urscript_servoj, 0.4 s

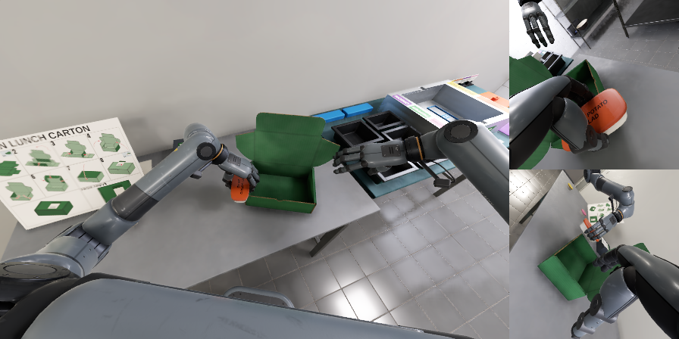R joints 14 67 -9 111 111 -70 -78, 517 -249 991, 30 22 -93, -12 97 19, 96, tips 17 -13 122, 29 105 124, 6 107 124, -18 107 121. L joints 16 41 -25 122 70 -82 -35, 453 104 918, -2 1 -100, -9 100 1, 49, tips 18 -14 123, 26 -79 125, 6 -79 125, -15 -79 121. Torso joints 697. Base. Head 8 52. Camera 125 11 1445, 61 9 -79, 14 -99 0
servoj([0.2376, 1.1634, -0.1565, 1.9342, 1.9325, -1.2150, -1.3585]) # right
rq_move(0) # right
set_thumb([0.017, -0.013, 0.122]) # right
set_index([0.029, 0.105, 0.124]) # right
set_middle([0.006, 0.107, 0.124]) # right
set_ring([-0.018, 0.107, 0.121]) # right
servoj([0.2834, 0.7128, -0.4402, 2.1310, 1.2266, -1.4309, -0.6166]) # left
rq_move(125) # left
set_thumb([0.018, -0.014, 0.123]) # left
set_index([0.026, -0.079, 0.125]) # left
set_middle([0.006, -0.079, 0.125]) # left
set_ring([-0.015, -0.079, 0.121]) # left
set_torso([0.697])
set_base([0.000, 0.000, 0.0000])
set_head([0.1408, 0.9091])

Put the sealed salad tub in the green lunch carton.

servoj([0.2367, 1.1631, -0.1558, 1.9339, 1.9336, -1.2152, -1.3597]) # right
set_index([0.029, 0.106, 0.124]) # right
servoj([0.5122, 0.5302, -0.6187, 1.9215, 1.1572, -1.4024, -0.5893]) # left
rq_move(164) # left
set_thumb([0.019, -0.027, 0.121]) # left
set_index([0.026, -0.071, 0.124]) # left
set_middle([0.006, -0.076, 0.123]) # left
set_ring([-0.016, -0.077, 0.121]) # left
set_base([0.000, 0.000, -0.0004])
